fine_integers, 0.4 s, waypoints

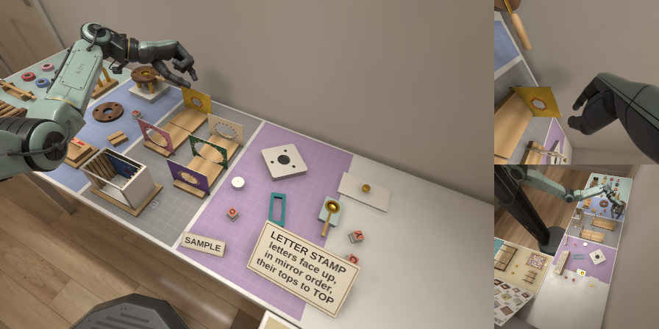R 815 -103 155, -13 -77 -62, 93 -32 20, 6, tips 19 38 148, 21 75 150, 8 52 89, -13 48 79. Base. Camera 155 -409 619, 61 9 -78, 20 -98 5
81454,-10269,15504,19936,12804,-7726,605,1928,3835,14839,2131,7465,15037,789,5235,8936,-1341,4848,7937,0,0,0

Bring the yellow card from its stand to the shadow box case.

83665,-10580,13248,20053,12939,-7396,591,1964,3812,14817,2111,7502,15001,785,5212,8958,-1339,4848,7947,-1,0,0
